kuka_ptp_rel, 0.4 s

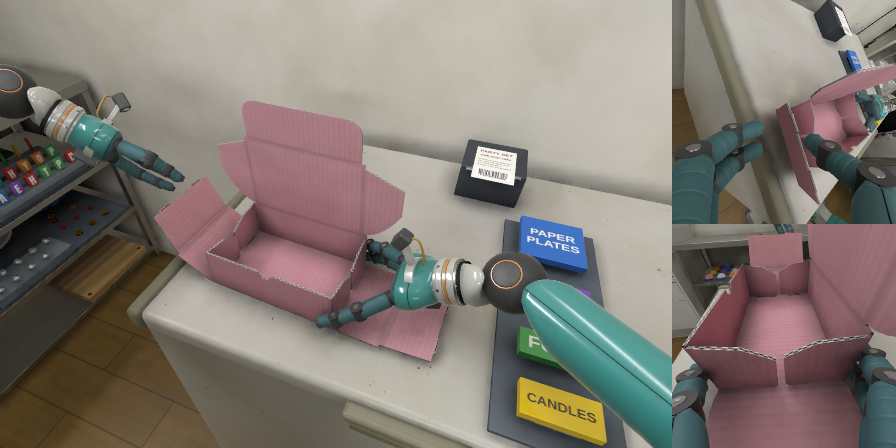R joints 76 65 -51 99 124 -41 30, 551 -58 812, 11 88 -47, 99 -13 0, 126, tips 0 -80 143, 12 73 147, -12 71 148. L joints 87 89 -58 88 -43 56 -102, 602 273 896, 28 -71 -65, -42 -70 58, 40, tips 0 29 145, 12 -28 146, -12 -28 147. Torso joints 348. Base. Camera 193 -158 1269, 70 24 -68, 32 -95 0

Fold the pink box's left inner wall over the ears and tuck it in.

R: PTP_REL {A1 -0.03, A2 0.04, A3 0.02, A4 0.06, A5 0.01, A6 0.02, A7 -0.01}
R: GRIP(119.5)
R: SET_thumb({thumb_x 0.0, thumb_y -1.7, thumb_z -1.3})
L: PTP_REL {A1 -5.85, A2 -1.75, A3 0.61, A4 -5.68, A5 2.83, A6 0.52, A7 -8.83}
L: GRIP(39.9)
